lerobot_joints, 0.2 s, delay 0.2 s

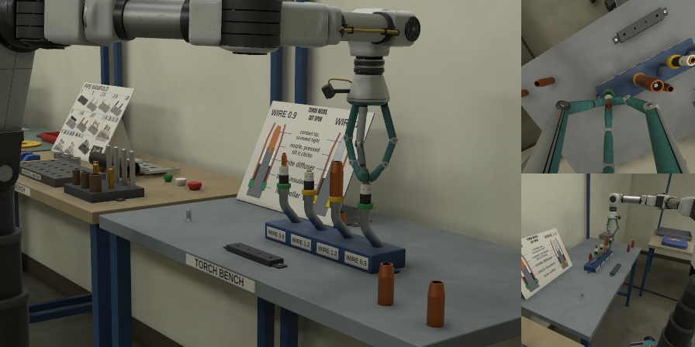R joints 87 71 -88 70 -91 89 157, 540 -532 191, 0 0 -100, 92 38 0, 8, tips 0 -10 199, 10 5 199, -8 6 199. Torso joints 434. Base. Camera -818 -1569 482, 70 69 -17, 70 -71 1
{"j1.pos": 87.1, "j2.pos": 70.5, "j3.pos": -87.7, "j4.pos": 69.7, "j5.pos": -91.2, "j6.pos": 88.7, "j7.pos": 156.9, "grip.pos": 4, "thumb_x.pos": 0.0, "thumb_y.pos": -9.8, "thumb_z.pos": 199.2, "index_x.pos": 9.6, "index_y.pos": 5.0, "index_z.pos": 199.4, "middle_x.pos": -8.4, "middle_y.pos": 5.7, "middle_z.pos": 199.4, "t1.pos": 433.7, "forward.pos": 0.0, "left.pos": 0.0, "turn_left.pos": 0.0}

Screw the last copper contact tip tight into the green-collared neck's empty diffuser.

{"j1.pos": 87.1, "j2.pos": 70.5, "j3.pos": -87.7, "j4.pos": 69.7, "j5.pos": -91.2, "j6.pos": 88.7, "j7.pos": 157.7, "grip.pos": 10, "thumb_x.pos": 0.0, "thumb_y.pos": -13.9, "thumb_z.pos": 199.2, "index_x.pos": 13.6, "index_y.pos": 7.4, "index_z.pos": 199.5, "middle_x.pos": -11.8, "middle_y.pos": 7.3, "middle_z.pos": 199.5, "t1.pos": 433.7, "forward.pos": 0.0, "left.pos": 0.0, "turn_left.pos": 0.0}
